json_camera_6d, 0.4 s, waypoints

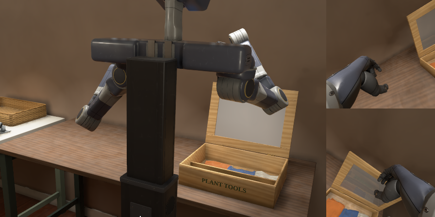R 366 -142 1597, 3 93 35, 47 -33 82, 27, tips 15 26 124, 21 67 125, 4 67 125, -13 67 122, -28 69 109. L -83 -69 1693, 21 92 32, -46 38 -80, 27, tips 15 -18 124, 15 -77 125, 7 -44 75, -10 -40 66, -21 -39 60. Base. Camera 1538, 2 -97 -25
{"right": {"position": [0.366, -0.142, 1.597], "rotation": [-0.881, -0.139, 0.452, 0.472, -0.327, 0.819], "gripper": 0.027, "thumb": [0.015, 0.026, 0.124], "index": [0.021, 0.067, 0.125], "middle": [0.004, 0.067, 0.125], "ring": [-0.013, 0.067, 0.122], "little": [-0.028, 0.069, 0.109]}, "left": {"position": [-0.083, -0.069, 1.693], "rotation": [0.862, -0.024, -0.506, -0.461, 0.381, -0.802], "gripper": 0.027, "thumb": [0.015, -0.018, 0.124], "index": [0.015, -0.077, 0.125], "middle": [0.007, -0.044, 0.075], "ring": [-0.010, -0.040, 0.066], "little": [-0.021, -0.039, 0.060]}, "base": [0.000, 0.000, 0.000]}

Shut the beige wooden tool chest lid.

{"right": {"position": [0.409, -0.153, 1.632], "rotation": [-0.881, -0.137, 0.453, 0.473, -0.230, 0.850], "gripper": 0.012, "thumb": [0.016, 0.038, 0.122], "index": [0.021, 0.060, 0.124], "middle": [0.004, 0.063, 0.125], "ring": [-0.013, 0.066, 0.122], "little": [-0.027, 0.068, 0.109]}, "left": {"position": [-0.083, -0.069, 1.693], "rotation": [0.862, -0.023, -0.506, -0.461, 0.380, -0.802], "gripper": 0.028, "thumb": [0.015, -0.018, 0.124], "index": [0.015, -0.077, 0.125], "middle": [0.007, -0.044, 0.075], "ring": [-0.010, -0.040, 0.066], "little": [-0.021, -0.039, 0.060]}, "base": [0.000, 0.000, 0.000]}
